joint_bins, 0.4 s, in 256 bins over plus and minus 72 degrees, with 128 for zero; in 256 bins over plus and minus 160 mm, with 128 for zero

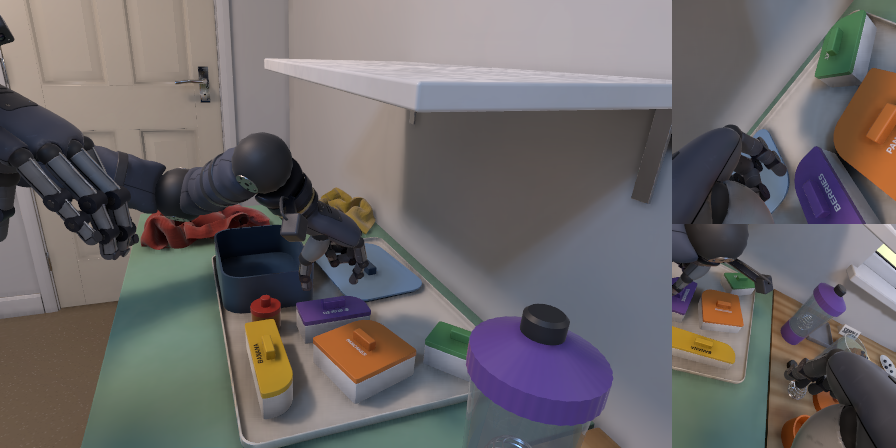R joints 119 18 -82 125 87 -99 106, 373 7 255, 0 0 -100, 100 0 0, 96, tips 15 -12 123, 21 106 124, 4 106 125, -13 107 122, -28 104 102. L joints 61 33 -51 98 25 -109 52, 602 251 90, -10 24 -97, -93 -36 1, 38, tips 15 -10 125, 15 -83 126, 6 -44 75, -10 -40 66, -21 -39 60. Torso joints 538. Camera 634 -341 412, -4 93 -36, 100 6 3

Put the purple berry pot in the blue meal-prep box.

128 128 128 128 128 128 128 255 128 128 128 128 128 128 128 128 128 128 128 128 128 128 128 129 126 127 126 127 128 128 102 128 128 128 128 128 128 128 128 128 128 128 128 128 128 128 128
